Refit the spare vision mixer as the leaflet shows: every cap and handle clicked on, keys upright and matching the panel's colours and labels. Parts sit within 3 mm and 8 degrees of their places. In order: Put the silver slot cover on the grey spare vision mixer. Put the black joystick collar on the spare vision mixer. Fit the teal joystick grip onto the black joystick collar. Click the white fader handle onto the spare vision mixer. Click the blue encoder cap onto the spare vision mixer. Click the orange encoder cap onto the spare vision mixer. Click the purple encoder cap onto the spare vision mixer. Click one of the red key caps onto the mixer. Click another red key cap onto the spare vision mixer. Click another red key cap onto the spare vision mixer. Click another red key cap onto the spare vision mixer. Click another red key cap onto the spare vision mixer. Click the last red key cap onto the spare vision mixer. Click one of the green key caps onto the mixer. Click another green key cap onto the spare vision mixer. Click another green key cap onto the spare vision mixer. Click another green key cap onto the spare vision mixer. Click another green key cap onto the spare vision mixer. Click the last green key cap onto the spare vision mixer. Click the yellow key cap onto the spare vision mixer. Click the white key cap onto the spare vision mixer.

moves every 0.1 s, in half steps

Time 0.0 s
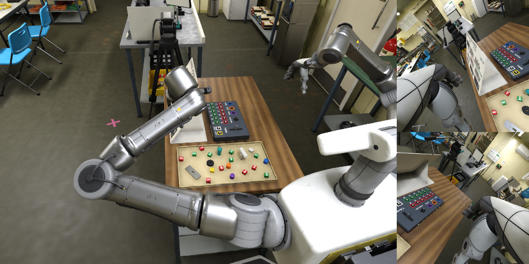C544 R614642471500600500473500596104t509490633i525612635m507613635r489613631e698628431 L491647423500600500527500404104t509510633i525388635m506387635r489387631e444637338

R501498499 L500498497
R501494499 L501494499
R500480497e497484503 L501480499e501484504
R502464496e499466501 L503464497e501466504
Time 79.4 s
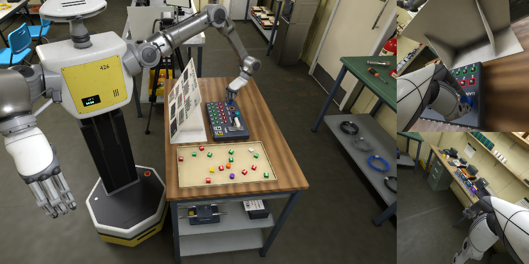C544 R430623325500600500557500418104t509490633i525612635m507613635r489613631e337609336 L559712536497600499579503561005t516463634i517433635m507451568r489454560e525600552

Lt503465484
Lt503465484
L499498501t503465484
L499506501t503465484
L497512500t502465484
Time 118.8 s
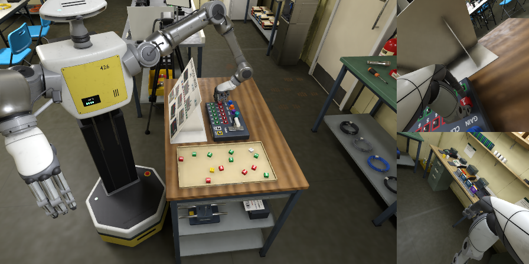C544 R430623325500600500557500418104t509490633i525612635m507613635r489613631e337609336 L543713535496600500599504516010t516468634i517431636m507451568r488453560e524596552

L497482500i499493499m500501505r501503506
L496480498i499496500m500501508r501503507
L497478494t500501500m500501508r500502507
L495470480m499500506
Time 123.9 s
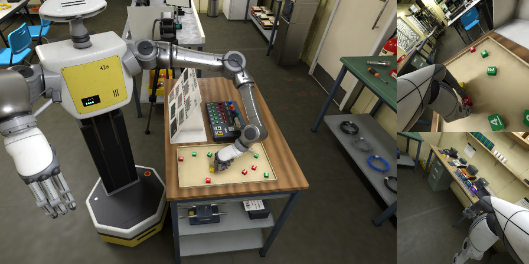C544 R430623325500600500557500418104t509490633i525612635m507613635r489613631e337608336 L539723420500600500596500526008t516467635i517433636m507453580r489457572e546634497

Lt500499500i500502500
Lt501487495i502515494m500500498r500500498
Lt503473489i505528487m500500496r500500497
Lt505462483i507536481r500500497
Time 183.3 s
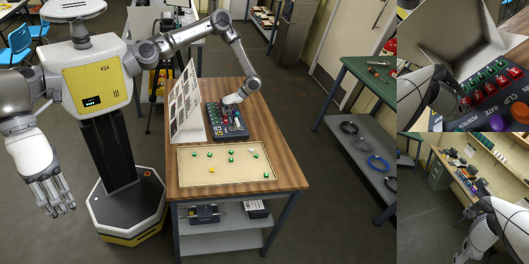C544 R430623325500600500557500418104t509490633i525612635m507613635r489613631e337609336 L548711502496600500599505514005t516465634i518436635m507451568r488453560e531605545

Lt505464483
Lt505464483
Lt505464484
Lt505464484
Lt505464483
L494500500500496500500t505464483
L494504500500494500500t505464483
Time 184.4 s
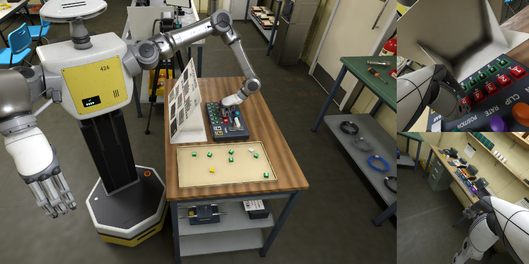C544 R430623325500600500557500418104t509490633i525612635m507613635r489613631e337609336 L547713502495600500599505516005t516465634i518436635m507451568r488453560e532606544

L499514501t505464483
L499512501t505464484
L497512500t505464484
L497508500t505465484
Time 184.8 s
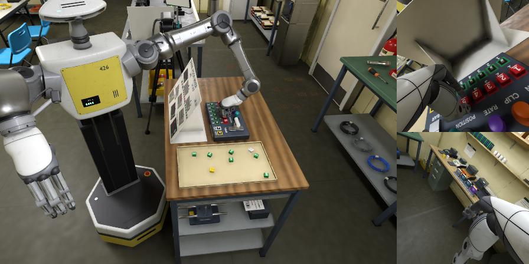C544 R429623325500600500557500418104t509490633i525612635m507613635r489613631e337609336 L547714502496600500599504516005t516465634i518436635m507451568r488453560e532606544

L499504501t504464483
L499498501t504464483
L497490500t504464484
L497490500t504464483
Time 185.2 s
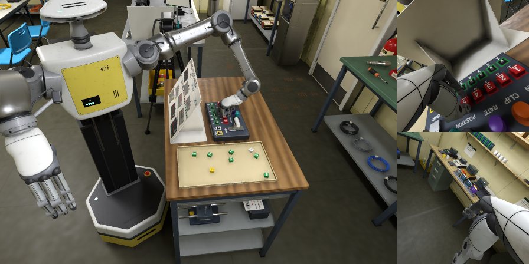C544 R430623325500600500557500418104t509490633i525612635m507613635r489613631e337609336 L547714502496600500599504516005t516465634i518436635m507451568r488453560e532606544

L497494500t504464483
L497496500t504464483
Lt504464483
Lt504464483
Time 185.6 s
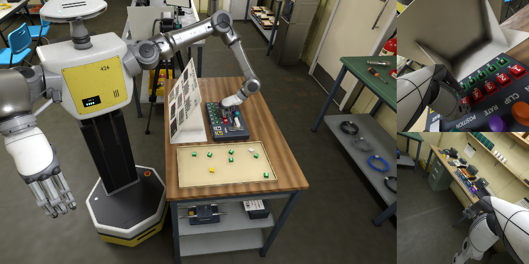C544 R430623325500600500557500418104t509490633i525612635m507613635r489613631e337609336 L547714502495600500599505516005t516465634i518436635m507451568r488453560e532606544

Lt504464483
Lt504464483
Lt502481494i503519493
L497498500t500501500i500501500
Li500499500
hold
L499496501t500500499i500500499
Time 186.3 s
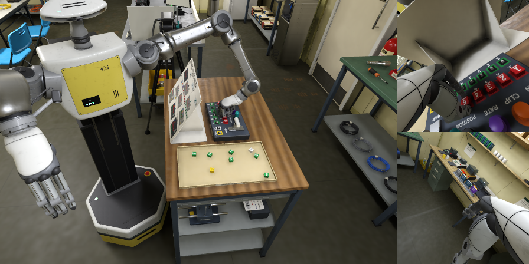C544 R430623325500600500557500418104t509490633i525612635m507613635r489613631e337609336 L547714502495600499599505516009t516467634i518433636m507451568r488453560e532606544

L499494501i500500499
L497490500t499504500i499496500m500500501
L496484501t499507501i499491500m500499504r500502505
L496480501t499509501i499488500m500502507r500501505
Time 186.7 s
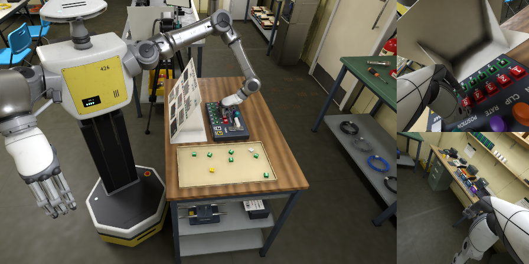C544 R430623325500600500557500418104t509490633i525612635m507613635r489613631e337609336 L547712502496600499599504516017t515472634i517427635m507451570r489455563e531604545

L497478500t499507500i499492500m500501504r501501506
L499468496500504500500m499502507r501501506
L503452492500510500500m499500506
L507440481500522500500r500501504
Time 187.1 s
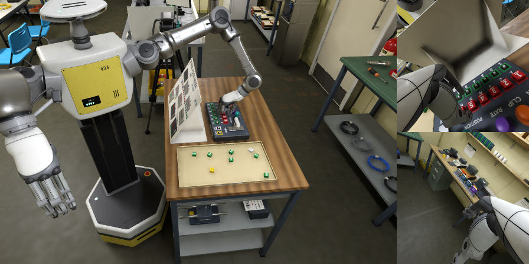C544 R430623325500600500557500418104t509490633i525612635m507613635r489613631e337609336 L548706501496600499599504513024t514477634i516421635m507453578r489456569e530602546

L513432464500540500500r500501502e514496477
L520438450501552499500i500501500m500500501
L523450442501560499500
L523464439501564499500
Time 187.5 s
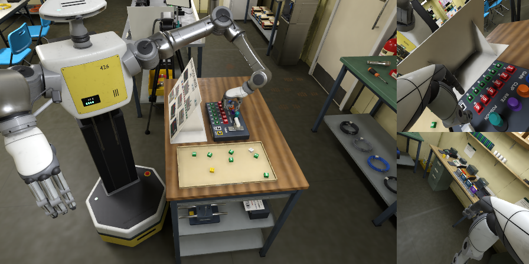C544 R430623325500600500557500418104t509490633i525612635m507613635r489613631e337609336 L552693492496600500597503478024t514477634i516421635m506453580r489457571e534603540

L523474439501566499500
L523480439501566499500
L523484439501566499500
L522490438501566499500e527512419
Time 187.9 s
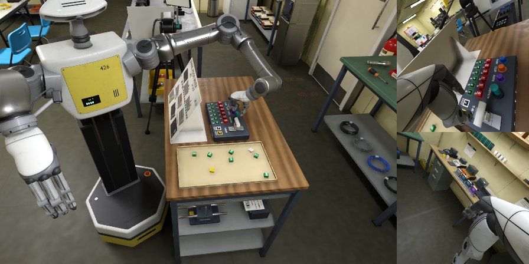C544 R430623325500600500557500418104t509490633i525612635m507613635r489613631e337608336 L558689479497600502576503435024t514477634i516421635m506453580r489457571e540607527

L523494436501566499500
L523496436499566499500
L523500439499566499500
L523502439500566497500
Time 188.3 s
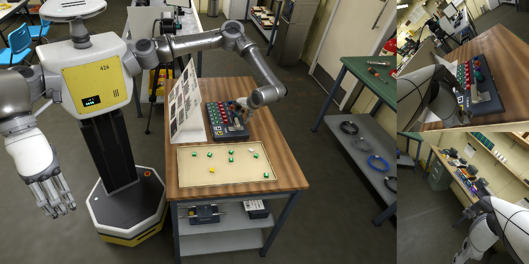C544 R430623325500600500557500418104t509490633i525612635m507613635r489613631e337608336 L564688466498600502538502408024t514477634i516421636m506453580r489457571e544608513

L523506439500568497500
L523508439499568499500
L523510439499566499500
L523512439499566499500
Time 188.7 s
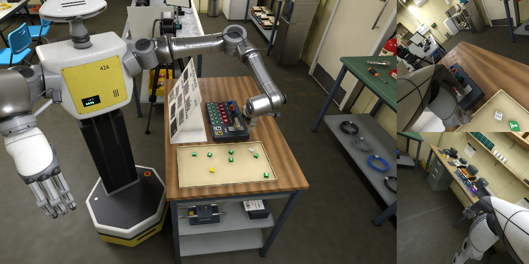C544 R430623325500600500557500418104t509490633i525612635m507613635r489613631e337608336 L570690453499600502490502400024t514477634i516421635m506453580r489457571e546609502

L522514440499566499500
L522516440499566499500e501500462
L523518439499566499500e499496466
L525520440499566499500
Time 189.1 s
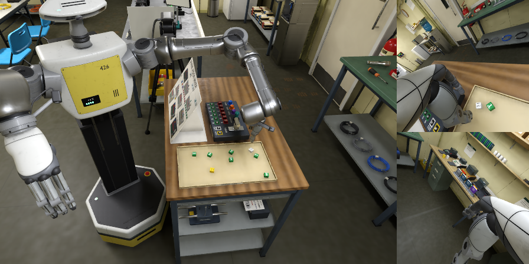C544 R430623325500600500557500418104t509490633i525612635m507613635r489613631e337608336 L576693440500600502445501416024t514477634i516421635m506453580r489457571e546609495

L525524440499566499500
L525526440497566500500
L523530442497566500500
L523534442497566500500
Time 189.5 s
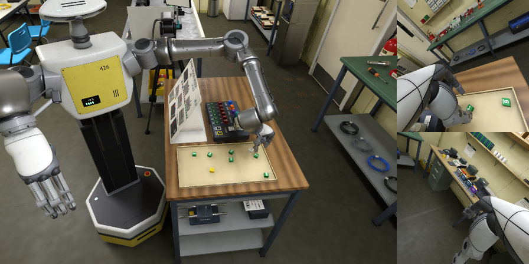C544 R430623325500600500557500418104t509490633i525612635m507613635r489613631e337608336 L583700426500600501410500456024t514477634i516421635m506453580r489457571e546611491

L523538442497566500500
L521544446496562498500
L518548451496554498500
L515550463497542500500
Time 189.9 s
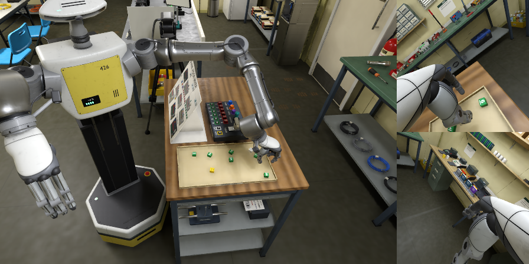C544 R430623325500600500557500418104t509490633i525612635m507613635r489613631e337608336 L587708416500600501400500492024t514477634i516421636m506453580r489457571e546615489

L509548474499530499500
L504540486499520499500
L500528494
L497516500497504500500
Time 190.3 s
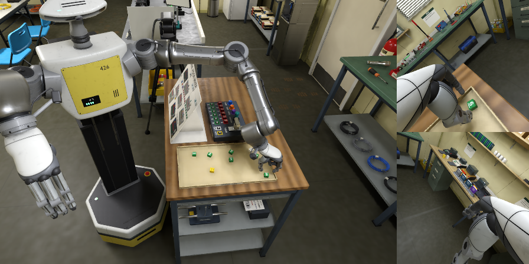C544 R430623325500600500557500418104t509490633i525612635m507613635r489613631e337608336 L589717412500600501400500508024t514477634i516421635m506453580r489457571e546620487

hold
hold
hold
L497506500t500497500i500504500
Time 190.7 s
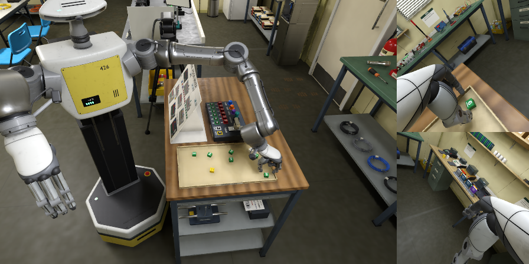C544 R430623325500600500557500418104t509490633i525612635m507613635r489613631e337608336 L589718412500600500400500508024t514477634i516421636m506453580r489457571e546621487

L497516497t501496500i500505500
L496520498i500505500
L497518500t501497500i500506500
L497512500t501497501i500506500
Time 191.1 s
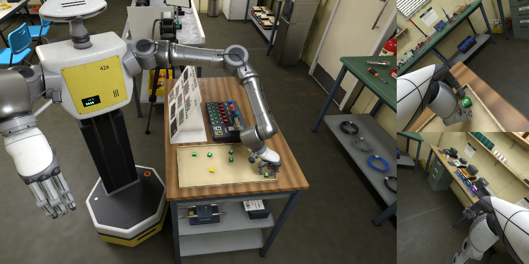C544 R430623325500600500557500418104t509490633i525612635m507613635r489613631e337608336 L589722411500600500400500508017t515473634i517427636m506453580r489457571e546623486

L496506501i500506500
L497500503t500496500i500506500
Lt501494500i500506500
L499498501i501506500
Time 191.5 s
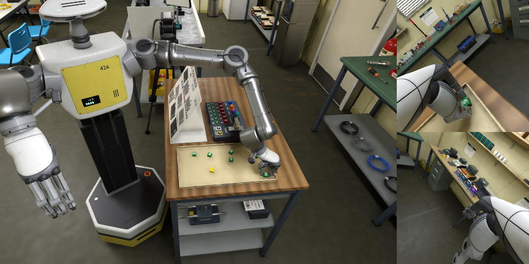C544 R430623325500600500557500418104t509490633i525612635m507613635r489613631e337608336 L589723412500600500400500508009t515468635i517434636m506453580r489457571e546624485

Lt501495500i501506500
Lt501487496i502514495m500500499r500500499
L499496501t503474490i505527488m500500497r500500497
L499490501t504463483i507536480m500500496
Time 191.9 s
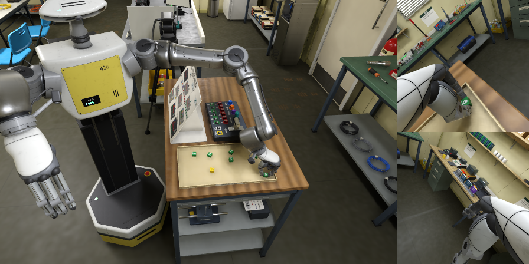C544 R430623325500600500557500418104t509490633i525612635m507613635r489613631e337608336 L589723412500600500400500508006t516467634i517437636m507453578r489457569e546624485

L496478504499498499500t504463483i507534481r500500497
L489460512499494499500t505462483i508536481m500500497r500500497
L483444523500486500500t504463483m500500497r500500497
L472436544501474499500t504463483m500500497r500500497
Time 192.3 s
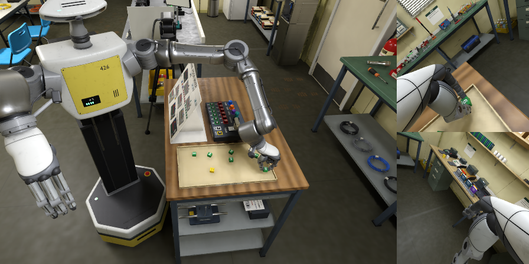C544 R430623325500600500557500418104t509490633i525612635m507613635r489613631e337608336 L587714415501600499400501501005t516466634i517437636m507453574r489457566e547619489

L461434562501462499500t504463483m500500497r500499497e498454528
L452440575501454501500t504463483m500500497r500499497
L447448579501450501500t504463483m500500497r500499497
L446460583503448500500t504463483m500500497
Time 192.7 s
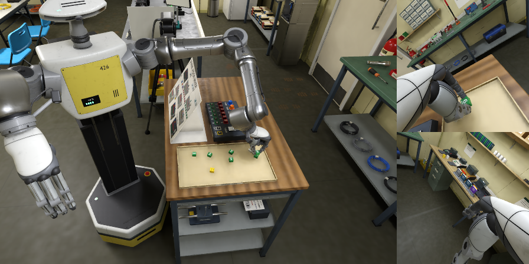C544 R430623325500600500557500418104t509490633i525612635m507613635r489613631e337608336 L576702430502600499405501468005t516466634i517437636m507452571r489455562e546610498

L446466586503446500500t504463483m500500497r500499498
L446472586504446502500t504463483m500499498
L446476586504446502500t504463483m500499498r499498499
L444482587504444502500t504463483i508537480
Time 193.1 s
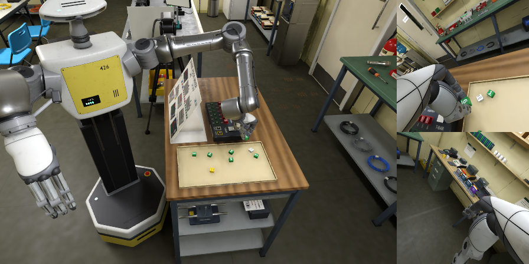C544 R430623325500600500557500418104t509490633i525612635m507613635r489613631e337608336 L565697448502600500425502434006t516466634i517437636m507451568r489454560e545607506

L444486587503444500500t504463483
L444490587504444502500t504463483
L444494590504444502500t504463483e493492531
L445500589504444502500t504463483e492496536
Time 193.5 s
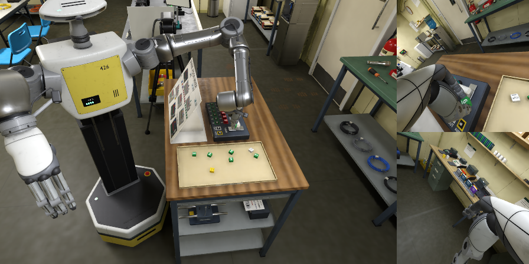C544 R430623325500600500557500418104t509490633i525612635m507613635r489613631e337608336 L553695466502600502457503410006t516466634i517437636m507451568r488453560e543605515

L444506587504444502500t504463483e492502542
L444516587504444502500t504463484e490502543
L446524586501446501500t504463484
L450534577501452501500t504463483
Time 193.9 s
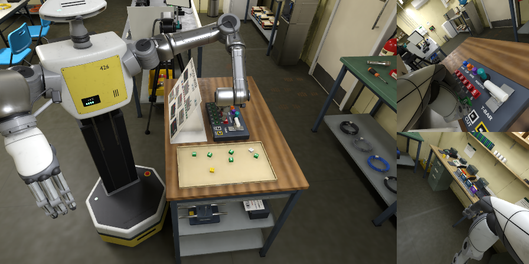C544 R430623325500600500557500418104t509490633i525612635m507613635r489613631e337609336 L542699484501600503495503400006t516466634i517437636m507451567r488453560e540605525

L458542564503460503500t504463483
L471546545503472503500t504463483
L481544527501482501500t504463483
L491534514t504463483
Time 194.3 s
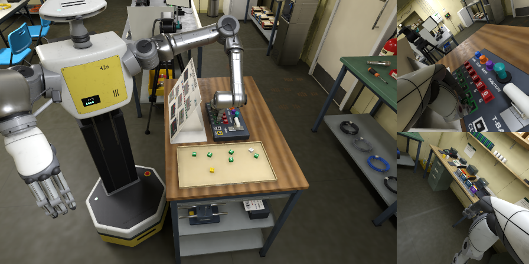C544 R430623325500600500557500418104t509490633i525612635m507613635r489613631e337609336 L537709492499600505513505401006t516466634i517437636m507451567r488453560e540608529

L495520507t504463483
L497508503t504463483
Lt504463483
Lt504463484
Lt504463484
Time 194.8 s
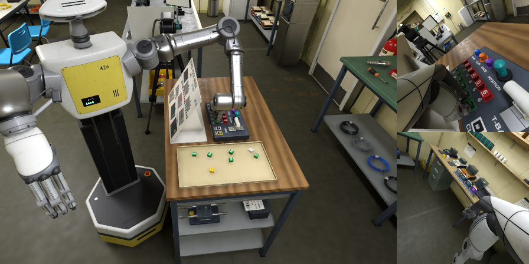C544 R430623325500600500557500418104t509490633i525612635m507613635r489613631e337608336 L536711493499600505513505401006t516466634i517437636m507451567r488453560e540609528

L497498500500498500500t504463483
L497500500499496499500t504463483
L499504501497496497500t504463483
L499504501t504463484
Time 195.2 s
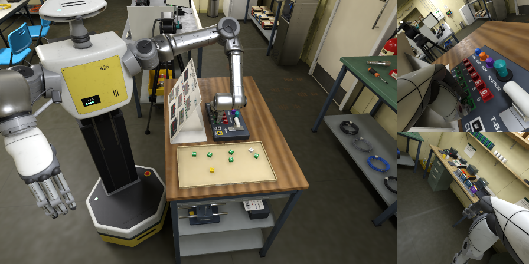C544 R430623325500600500557500418104t509490633i525612635m507613635r489613631e337608336 L536712493500600504515504401006t516466634i517437636m507451567r488453560e540609528

L499504501t504463484
L497508500t504463484
L497514500t504463484
L497516500t504463484
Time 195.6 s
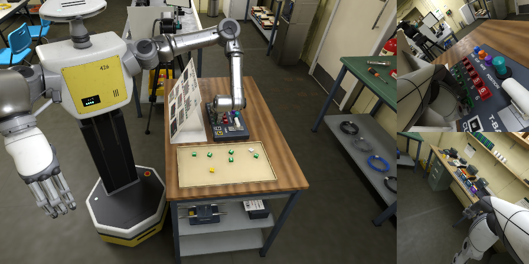C544 R430623325500600500557500418104t509490633i525612635m507613635r489613631e337608336 L536714492500600504515504401006t516466634i517437636m507451567r488453560e541610527

L499514501t504463484
L499512501t504464484
Lt504464484
L499506501t505463483
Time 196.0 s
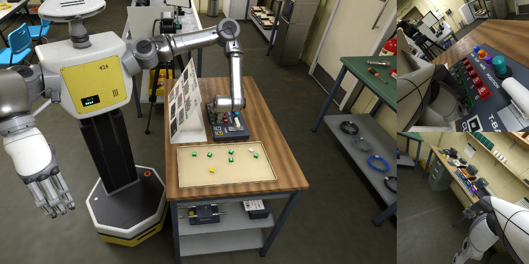C544 R429623325500600500557500418104t509490633i525612635m507613635r489613631e337609336 L536714492501600503515503401006t516466634i517437636m507451567r488453560e541611527

L499500501t505463483
L499494501t505463483
L499490501t505463483
Lt505463483
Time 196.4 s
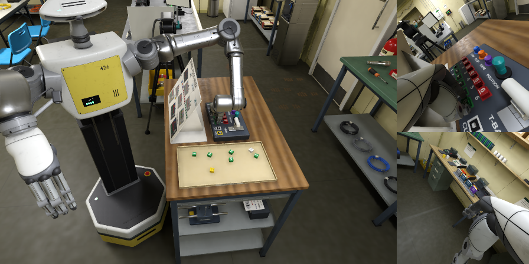C544 R430623325500600500557500418104t509490633i525612635m507613635r489613631e337609336 L537714492500600504515503401006t516466634i517437636m507451567r488453560e540610528

L497496500t505463483
Lt505463483
Lt505463483
Lt505463483
Lt505463483
Lt503472489i506529487
L497498500t501490498i502510497
Lt500501500i500499500
hold
L499496501t500501500
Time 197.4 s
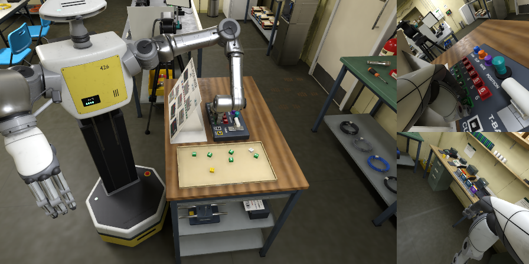C544 R430623325500600500557500418104t509490633i525612635m507613635r489613631e337608336 L537714492500600504515504401009t516468634i517434636m507451567r488453560e541610527

Li500500499
L496494501t500502499i500498499
L496488501t499505499i499493499m500501503r500501503
L499482501t499508500i499490500m500501505r501503506
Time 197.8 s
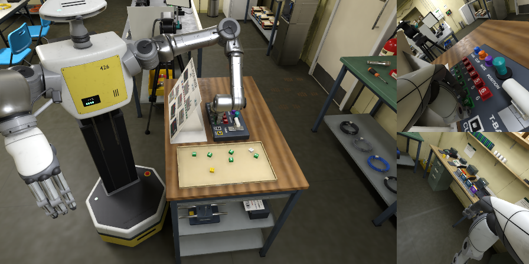C544 R430623325500600500557500418104t509490633i525612635m507613635r489613631e337608336 L536713492500600504515504401012t515470634i517432635m507452568r488453561e540610528

L499480501t498509500i499489500m500501509r501503507
L499476499500502500500t499505500i500494500r500502507
L502466487500506500500m500499504
L506454473500512500500m500500502r500500503
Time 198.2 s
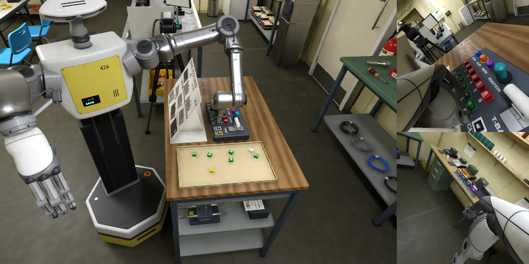C544 R430623325500600500557500418104t509490633i525612635m507613635r489613631e337608336 L537708491500600503513503401025t514478634i516421635m507453577r489457570e539608529

L513450451500524500500t500499500m500500502
L519454432499534501500m500500502e513490454
L525468416497540500500m500500502r500500501e518498439
L528482411499544499500m500500502
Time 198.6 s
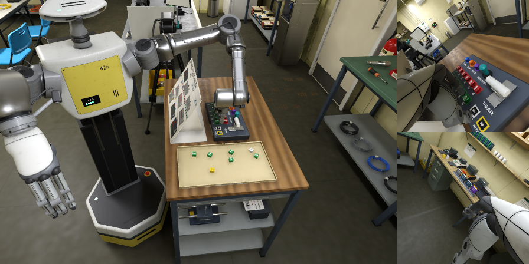C544 R430623325500600500557500418104t509490633i525612635m507613635r489613631e337609336 L541699478500600502491502400024t514477634i516421635m507453579r489457571e541606522

L526498409499546499500
L526510409497546500500
L526524412497544500500
L526538418497542500500
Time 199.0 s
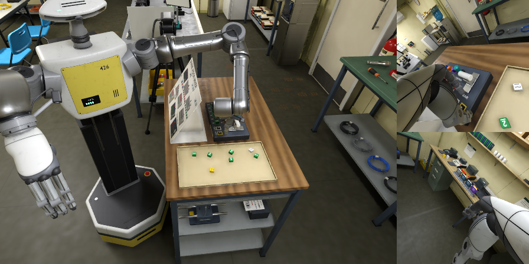C544 R430623325500600500557500418104t509490633i525612635m507613635r489613631e337608336 L548701459500600501459501409024t514477634i516421635m507453580r489457572e545609507

L519552432497534500500
L513560448497526500500
L507556469499516499500
L504548486499508499500e502524469
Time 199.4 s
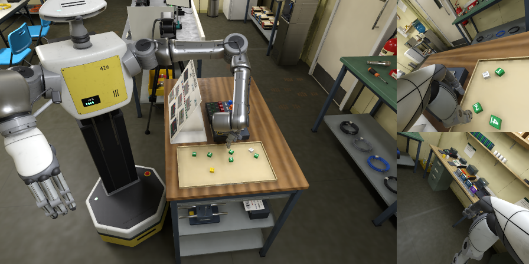C544 R430623325500600500557500418104t509490633i525612635m507613635r489613631e337608336 L552712447499600501442501419024t514477634i516421635m507453580r489457572e547616496

L502536496499504499500
L500520500
L497508503
hold
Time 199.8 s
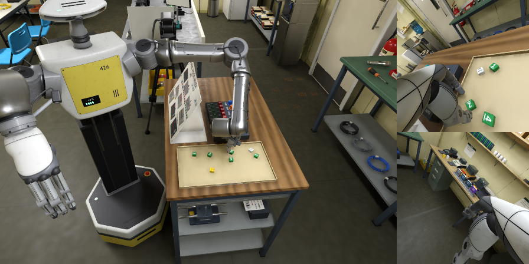C544 R430623325500600500557500418104t509490633i525612635m507613635r489613631e337608336 L552718446500600501440501420024t514477634i516421635m507453580r489457572e547619494

hold
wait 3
L500500503
hold
L499498501
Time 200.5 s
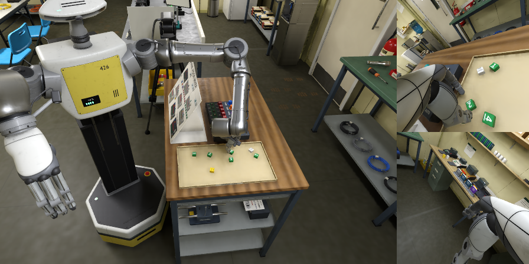C544 R430623325500600500557500418104t509490633i525612635m507613635r489613631e337608336 L552718446500600501440501420024t514477634i516421635m507453580r489457572e547619494

hold
hold
L497506500497502500500i500501500
L499516499497504500500t501496500i500505500
L499520499
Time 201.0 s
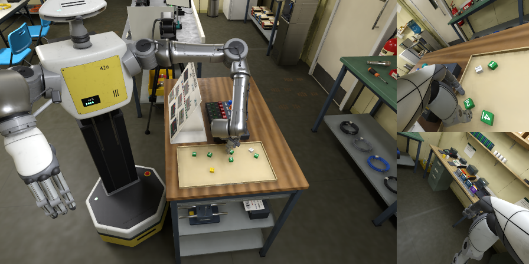C544 R430623325500600500557500418104t509490633i525612635m507613635r489613631e337608336 L552720446500600500439500421021t514475634i516424635m507453580r489457572e547620494

L499518499i500505500
L497512500t501497500i500505500
L497506503i500505500
L497502503t500497501i500505500
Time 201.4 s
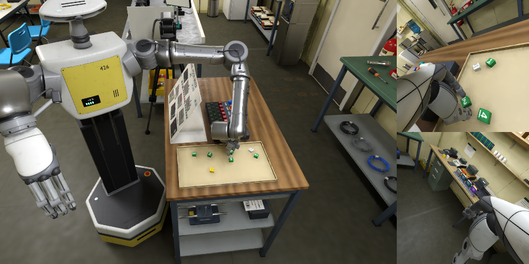C544 R430623325500600500557500418104t509490633i525612635m507613635r489613631e337608336 L552723446500600500439500421014t515472634i517430635m507453580r489457572e547622493

Lt500497501i500505500
Lt500496500i500505500
Lt501495500i500505500
Lt501494500i501505500
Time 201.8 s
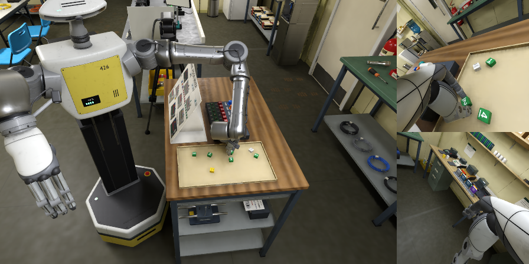C544 R430623325500600500557500418104t509490633i525612635m507613635r489613631e337608336 L552723446500600500439500421008t515468635i517434636m507453580r489457572e547622493

L499496501t500493498i501507498
L499488501t502479493i504521492m500500497r500500497
L498480504500498500500t503467485i506532483
L495464512500492500500t504464483i507535481m500500496r500500497
